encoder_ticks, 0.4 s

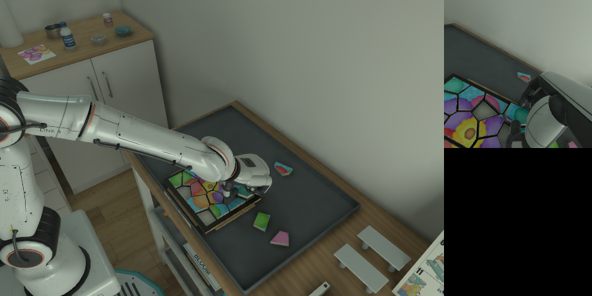R joints 22 7 118 34 32 -58, 603 -114 33, 1 14 -99, 100 -5 0, 21, tips 23 38 154, 24 96 156, 9 64 89, -14 61 79, -31 59 72. Torso joints 357. Base. Camera 194 -623 807, 41 61 -68, 82 -58 -3
2300,2126,3395,2435,2408,1387,21,23,38,154,24,96,156,9,64,89,-14,61,79,-31,59,72,357,0,0,2048

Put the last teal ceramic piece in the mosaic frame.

2299,2134,3404,2457,2391,1376,5,24,44,152,25,90,154,9,64,90,-14,61,79,-30,59,72,357,0,0,2048
